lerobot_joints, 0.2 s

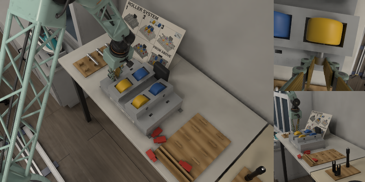R joints -20 35 116 26 27 86, 671 301 115, 0 22 -98, -100 -1 0, 24. Torso joints 161. Camera 230 -343 1092, 39 41 -82, 75 -66 2
{"j1.pos": -19.6, "j2.pos": 35.4, "j3.pos": 115.6, "j4.pos": 26.3, "j5.pos": 27.3, "j6.pos": 85.9, "grip.pos": 14, "t1.pos": 160.8}

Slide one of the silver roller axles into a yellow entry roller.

{"j1.pos": -19.0, "j2.pos": 35.3, "j3.pos": 116.0, "j4.pos": 25.0, "j5.pos": 27.2, "j6.pos": 86.3, "grip.pos": 8, "t1.pos": 160.9}
